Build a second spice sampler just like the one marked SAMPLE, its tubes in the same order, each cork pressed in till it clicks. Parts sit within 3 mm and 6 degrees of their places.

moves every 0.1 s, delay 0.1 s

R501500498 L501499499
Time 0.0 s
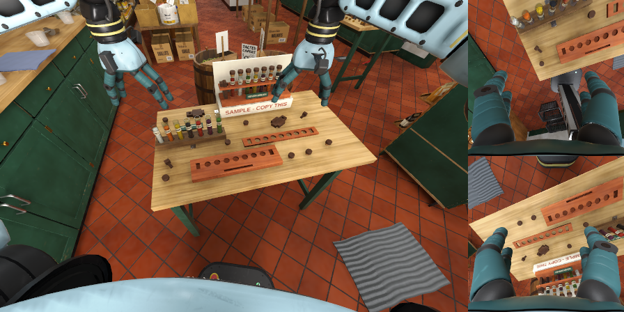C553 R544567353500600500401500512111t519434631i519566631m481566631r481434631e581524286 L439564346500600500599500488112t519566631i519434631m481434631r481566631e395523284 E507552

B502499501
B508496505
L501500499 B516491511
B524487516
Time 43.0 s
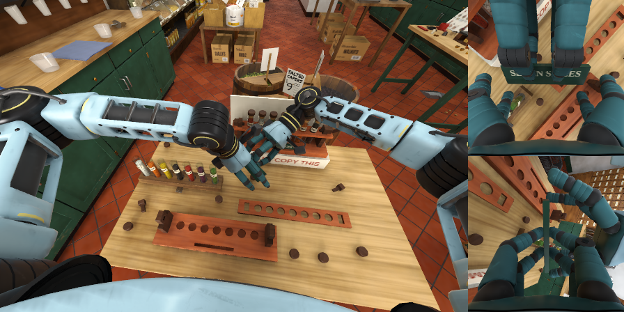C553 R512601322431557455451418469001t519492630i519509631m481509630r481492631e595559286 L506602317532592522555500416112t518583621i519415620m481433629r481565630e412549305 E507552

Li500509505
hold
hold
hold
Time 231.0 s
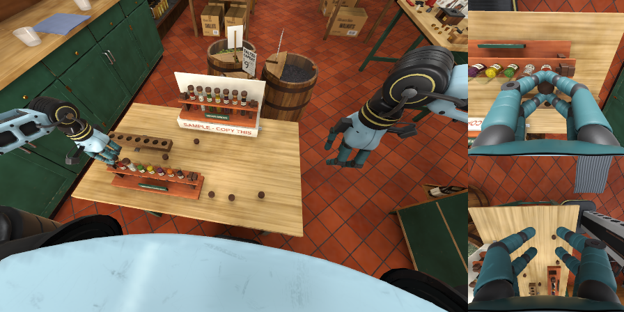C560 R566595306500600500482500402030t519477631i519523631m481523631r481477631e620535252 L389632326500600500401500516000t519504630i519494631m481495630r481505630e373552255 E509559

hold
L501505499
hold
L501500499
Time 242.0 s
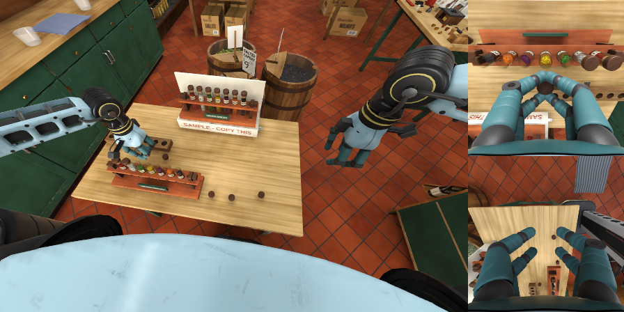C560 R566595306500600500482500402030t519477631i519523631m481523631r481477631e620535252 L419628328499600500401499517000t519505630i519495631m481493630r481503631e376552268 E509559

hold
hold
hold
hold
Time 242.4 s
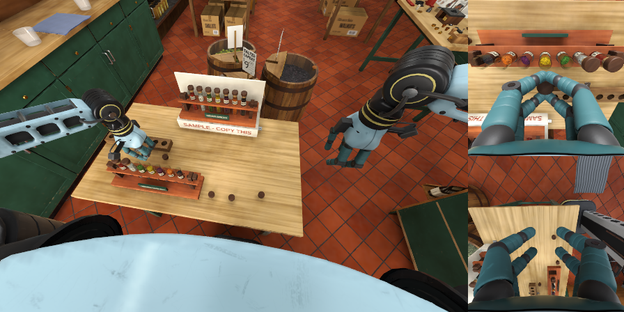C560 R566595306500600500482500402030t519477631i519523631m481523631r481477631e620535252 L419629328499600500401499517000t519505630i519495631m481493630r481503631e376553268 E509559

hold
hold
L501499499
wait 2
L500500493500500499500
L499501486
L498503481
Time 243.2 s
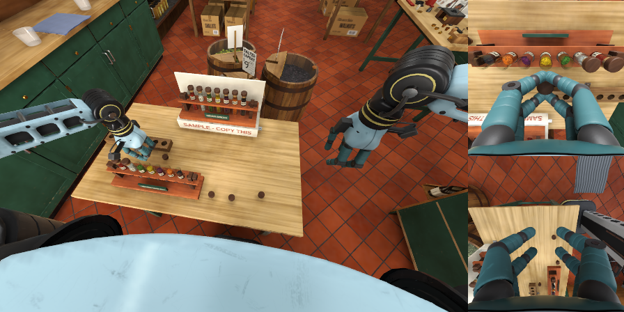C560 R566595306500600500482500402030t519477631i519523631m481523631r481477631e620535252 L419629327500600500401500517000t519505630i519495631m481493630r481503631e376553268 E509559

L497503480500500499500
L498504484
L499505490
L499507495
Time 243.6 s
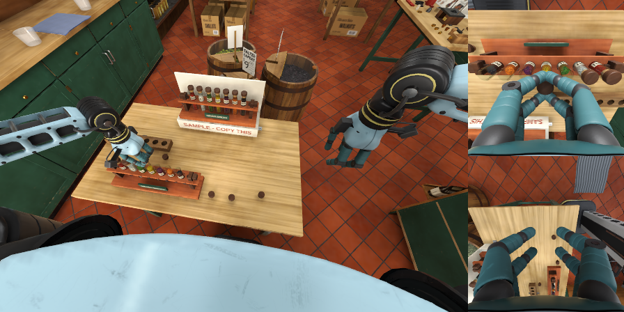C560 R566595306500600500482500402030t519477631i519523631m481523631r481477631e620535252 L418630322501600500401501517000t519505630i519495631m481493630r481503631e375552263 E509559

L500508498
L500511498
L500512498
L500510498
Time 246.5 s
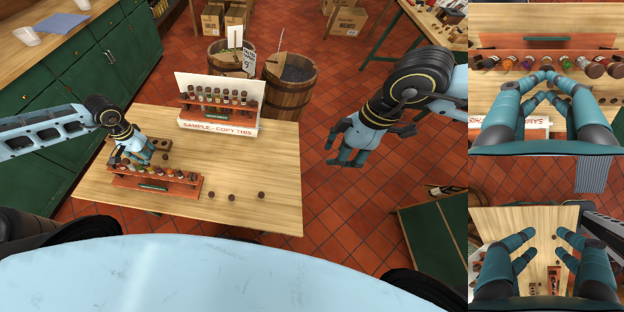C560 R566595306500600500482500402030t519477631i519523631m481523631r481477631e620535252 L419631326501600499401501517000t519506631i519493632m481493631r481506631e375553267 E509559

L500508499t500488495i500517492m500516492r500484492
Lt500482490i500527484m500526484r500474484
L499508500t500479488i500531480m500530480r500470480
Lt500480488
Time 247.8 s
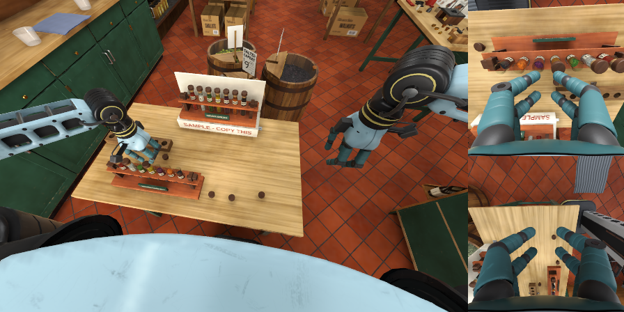C560 R566595306500600500482500402030t519477631i519523631m481523631r481477631e621535252 L427625323501600500403500522021t519519631i519482631m481482631r481518631e376552268 E509559

L565509478500511500500i500498500m500498500e518501542
L564514478500511500500e524502547
L564516477500511499500e528505548
L564517476500511499500e535508550
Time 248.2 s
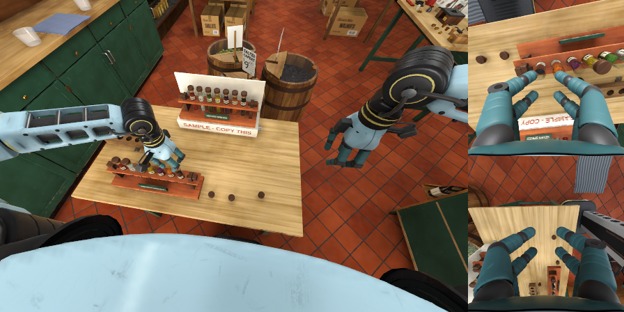C560 R566595306500600500482500402030t519477631i519523631m481523631r481477631e620535252 L447628317500600500406500534026t519521631i519479631m481479631r481521631e381553279 E509559

L564518476500511499500e542512550
L564520476500511499500e549515549
L564521477500512499500e554516546
L563523477500512499500
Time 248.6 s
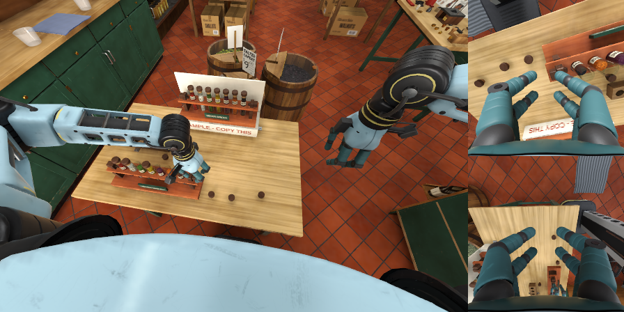C560 R566595306500600500482500402030t519477631i519523631m481523631r481477631e620535252 L470635309500600500412500547026t519521631i519479631m481479631r481521631e397557300 E509559

L562526478500511499500
L560531478500511499500
L555535480500511499500
L543537484500510499500
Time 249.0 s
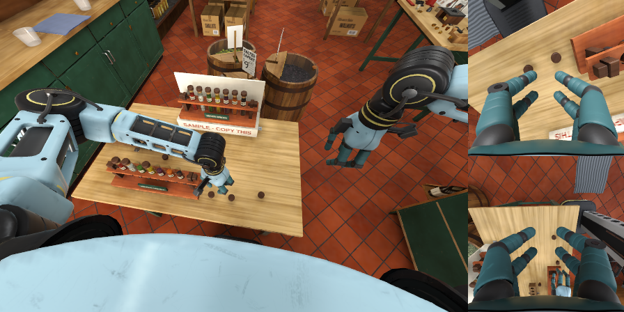C560 R566595306500600500482500402030t519477631i519523631m481523631r481477631e620535252 L486643303499600500417499556026t519521631i519479631m481479631r481521631e412563308 E509559

L530537489500508499500e536522505
L516530494e522516501
L507522497e511510500
L502513498
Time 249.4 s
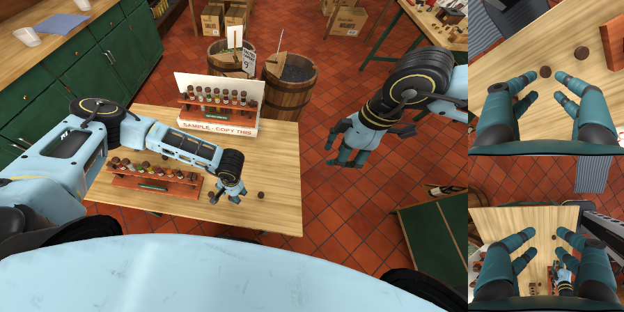C560 R566595306500600500482500402030t519477631i519523631m481523631r481477631e620535252 L496654299499600500422500563026t519521631i519479631m481479631r481521631e425571311 E509559

hold
hold
L499501500
hold
hold
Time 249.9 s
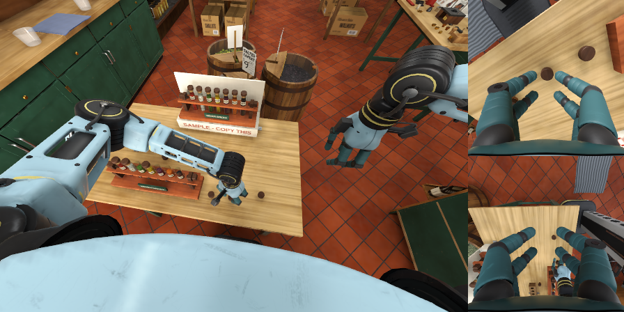C560 R566595306500600500482500402030t519477631i519523631m481523631r481477631e620535252 L497656299500600500422500563026t519521631i519479631m481479631r481521631e427572311 E509559

hold
hold
hold
hold
L498500499
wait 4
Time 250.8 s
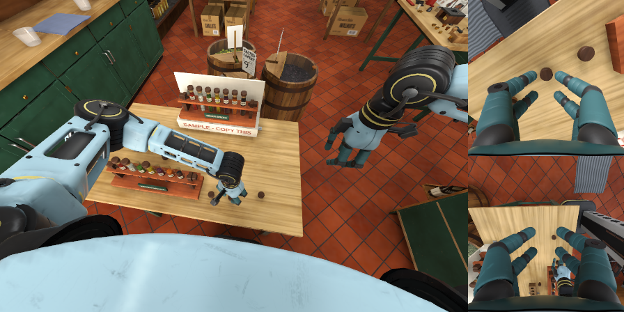C560 R566595306500600500482500402030t519477631i519523631m481523631r481477631e620535252 L496656299500600500422500563026t519521631i519479631m481479631r481521631e426572311 E509559

L498507499500501499500t500495500i500505500m500505500r500494500
L498514498
L497521498i500505500m500505500
L498523498t500495500i500505500m500505500r500494500
L498521499501500500500t500495500i500505500m500505500r500494500
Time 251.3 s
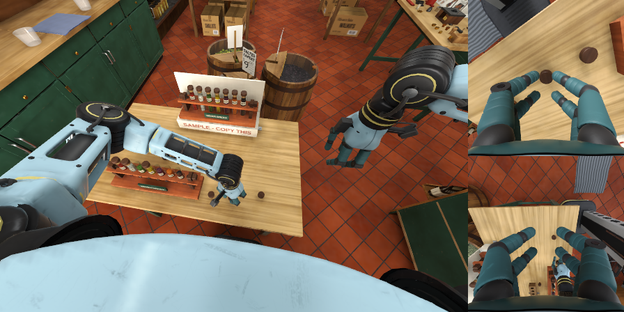C560 R566595306500600500482500402030t519477631i519523631m481523631r481477631e620535252 L496659299501600500423501564017t519516631i519483631m481483631r481516631e426574310 E509559

L498517499t500495500i500505500m500505500r500494500
L499512499t500495500i500505500m500505500r500494500
Lt500495500i500505500m500505500r500494500
Lt500495500i500505500m500505500r500494500
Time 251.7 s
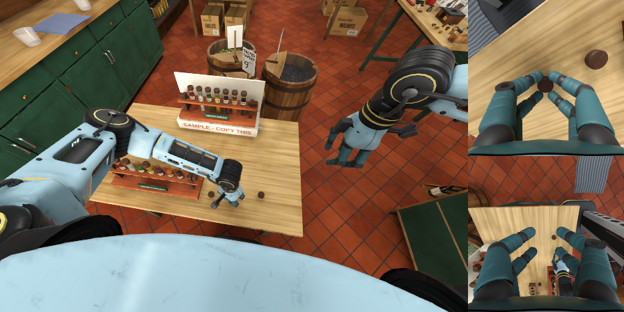C560 R566595306500600500482500402030t519477631i519523631m481523631r481477631e620535252 L496666299500600500423500564006t519511631i519488631m481489631r481510631e427577309 E509559

L499501499t500495500i500505500m500505500
Lt500499499i500501499m500502499r500498499
Lt500492496i500513494m500514494r500486493
Lt500484491i500524486m500525485r500475485
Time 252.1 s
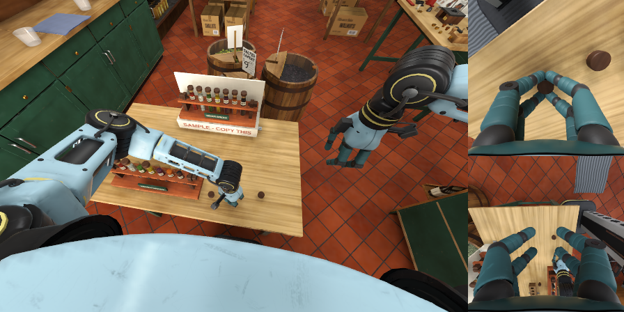C560 R566595306500600500482500402030t519477631i519523631m481523631r481477631e620535252 L496666299500600500423500564000t519506631i519492631m481492632r481506632e428577309 E509559

Lt500479488i500531480m500532479r500468478
Lt500481489m500530480r500469479
Lr500470479
hold
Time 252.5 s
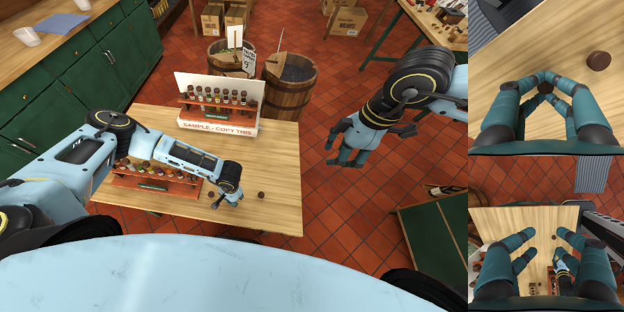C560 R566595306500600500482500402030t519477631i519523631m481523631r481477631e620535252 L496667299500600500423500564000t519504630i519494630m481494631r481504631e428577309 E509559

hold
L500494499
L498487500
L492475503500497500500
L483466507500494500500e478479502
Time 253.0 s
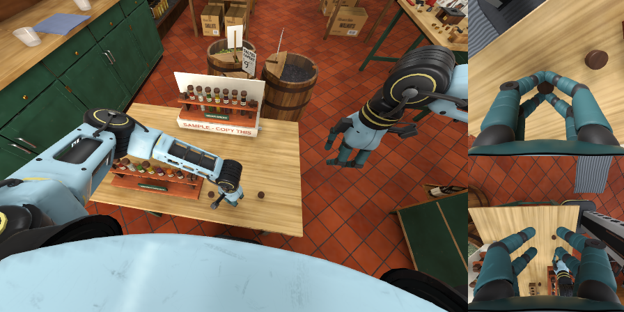C560 R566595306500600500482500402030t519477631i519523631m481523631r481477631e620535252 L495664299501600500423500564000t519504630i519494630m481494631r481504631e427577309 E509559

L470460512500491500500e465472499
L460459516500489500500e455468494
L453459519499488500500
L450461520499487500500
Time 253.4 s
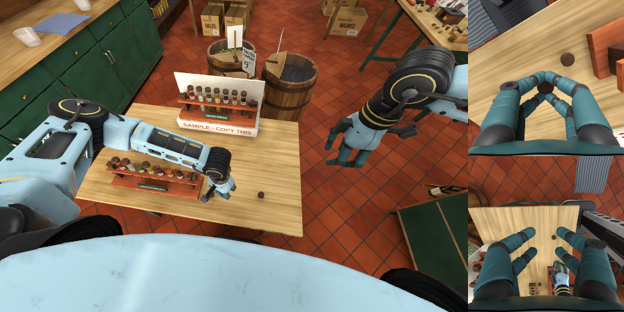C560 R566595306500600500482500402030t519477631i519523631m481523631r481477631e620535252 L486652303501600501417500556000t519504630i519494630m481494631r481504631e417569309 E509559

L449461522499487500500
L448462522500487501500
L448462522500487501500
L448463522500487501500
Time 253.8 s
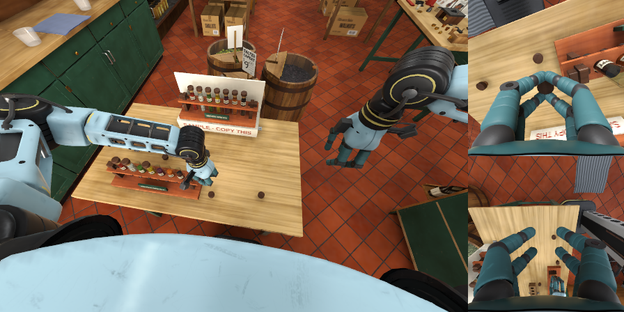C560 R566595306500600500482500402030t519477631i519523631m481523631r481477631e620535252 L471640310501600500410501544000t519504630i519494630m481494631r481504631e401560301 E509559

L447464522500487501500
L446465522500487501500
L444469523500487501500
L445475523500488500500
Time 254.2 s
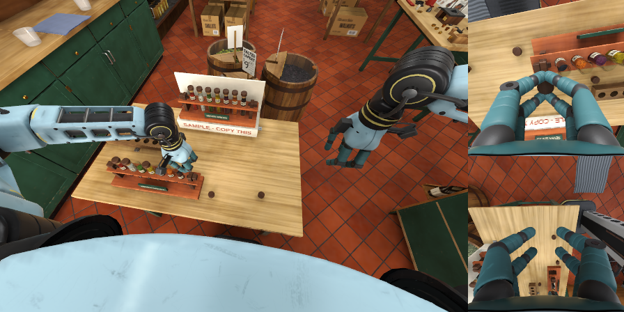C560 R566595306500600500482500402030t519477631i519523631m481523631r481477631e620535252 L454629318501600501405501530000t519504630i519494630m481494631r481504631e387554289 E509559

L453491520499489500500
L464506515499491501500
L478514509500494501500
L489514504
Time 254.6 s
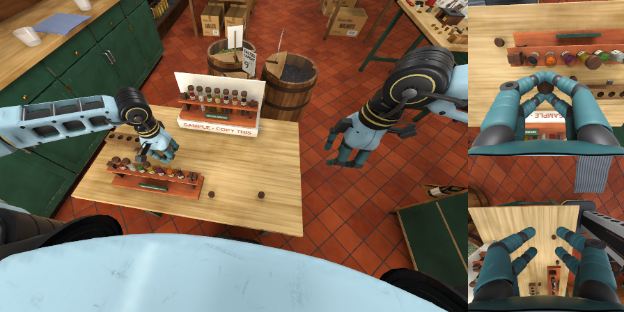C560 R566595306500600500482500402030t519477631i519523631m481523631r481477631e620535252 L440626324501600500402501519000t519504630i519494630m481494631r481504631e381553279 E509559

L496509501
L499505499
hold
hold
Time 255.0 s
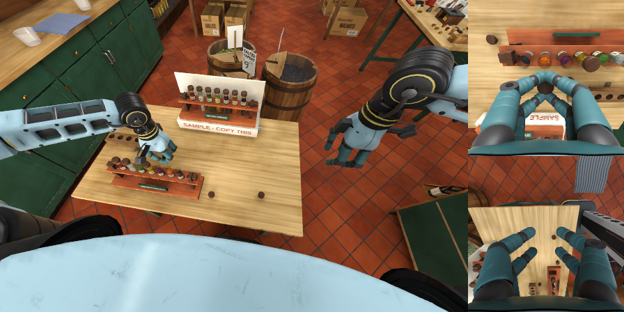C560 R566595306500600500482500402030t519477631i519523631m481523631r481477631e620535252 L438629325501600500402501517000t519504630i519494630m481494631r481504631e380553279 E509559

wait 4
L501499498
hold
hold
hold
L499501492
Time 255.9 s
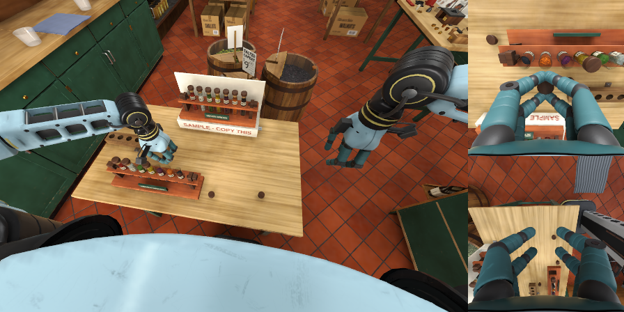C560 R566595306500600500482500402030t519477631i519523631m481523631r481477631e620535252 L438629325501600500402501517000t519504630i519494630m481494631r481504631e380553279 E509559

L499502486
L498503480
L498503480499499500500
L498503484
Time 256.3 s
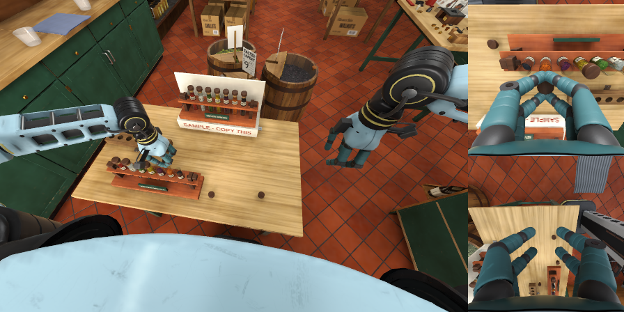C560 R566595306500600500482500402030t519477631i519523631m481523631r481477631e620535252 L438630321501600501402501517000t519504630i519494630m481494631r481504631e379554277 E509559

L499503490
L500505495
L500507497
L500510498
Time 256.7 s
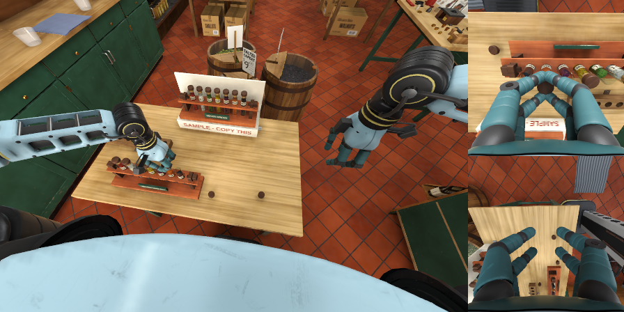C560 R566595306500600500482500402030t519477631i519523631m481523631r481477631e620535252 L438631318501600500401501517000t519504630i519494630m481494631r481504631e378554275 E509559

L500512498
hold
L500505499
hold
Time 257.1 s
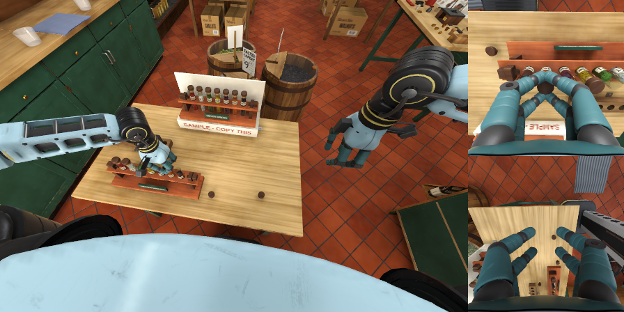C560 R566595306500600500482500402030t519477631i519523631m481523631r481477631e620535252 L438635318501600499401501517000t519504630i519494630m481494631r481504631e379555275 E509559

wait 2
Lt500484491i500526484m500527483r500473482
Lt500494496i500514492m500514491r500487491
Lt500506500i500498499m500498498r500503498
Lt499510501i500492501m500492500r500510500
hold
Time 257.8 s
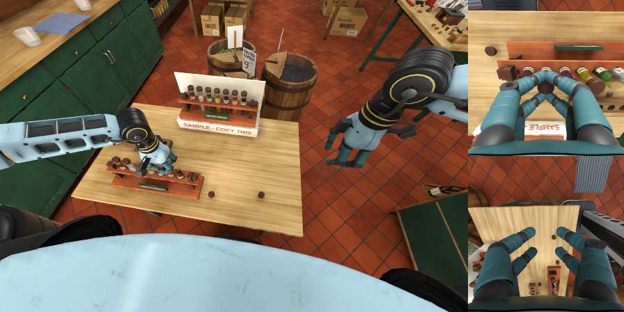C560 R566595306500600500482500402030t519477631i519523631m481523631r481477631e620535252 L438635318501600499401501517000t519507630i519493630m481493630r481506630e379555275 E509559

Li500493501
Lm500497501
Li500499500
hold
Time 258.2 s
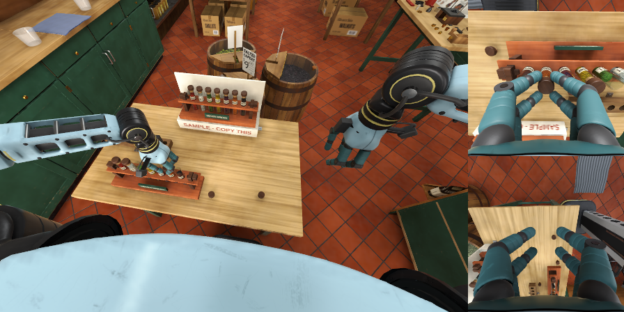C560 R566595306500600500482500402030t519477631i519523631m481523631r481477631e620535252 L438635318501600499401501517012t518514631i519486631m481487631r481514631e379555275 E509559

hold
L500492499t500496500i500505500m500505500r500495500
L500485500
L502483508t500496500i500505500m500505500
L504488515t500496500i500505500m500505500r500495500e505494513
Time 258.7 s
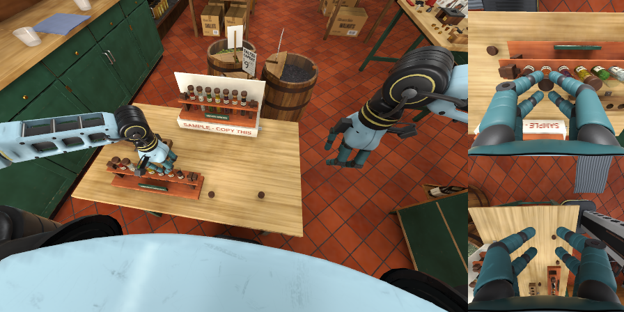C560 R566595306500600500482500402030t519477631i519523631m481523631r481477631e620535252 L438632318501600500401501516004t518510631i519490631m481490631r481510631e378554275 E509559

L504496515t500496500i500505500m500505500r500495500e506495514
L502502510t500496500i500505500m500505500r500495500e505498510
L501506503t500499500i500501500m500501500r500499500
L500508500t500494498i500509496m500510496r500491496
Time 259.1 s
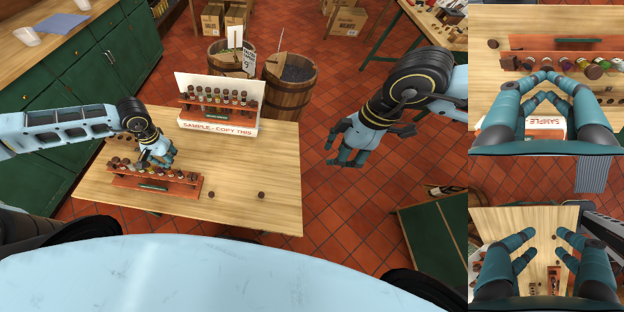C560 R566595306500600500482500402030t519477631i519523631m481523631r481477631e620535252 L439631322501600499401501516000t518507631i519494632m481493632r481507632e380553278 E509559

L500507498t500492497i500512494m500513494r500488494
L500508499t500486493i500521488m500521488r500479488
L500508499t500481489i500529481m500530480r500470480
Li500530480m500530479r500470480
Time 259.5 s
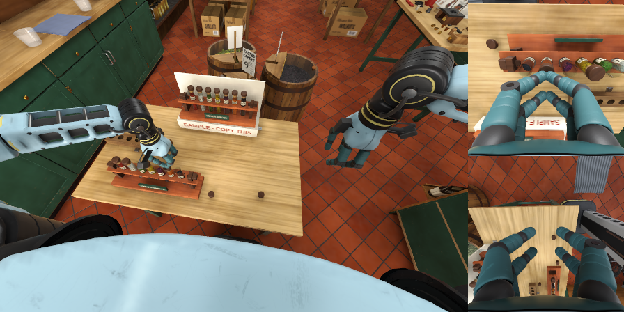C560 R566595306500600500482500402030t519477631i519523631m481523631r481477631e620535253 L439632323500600499401500517000t518505630i519495630m481495631r481506631e380553280 E509559

hold
Li500529481
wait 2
L498499499t501484491i500525484m500526483r500474483
L501492499501501500500t500496497i500510494m500510493r500490493
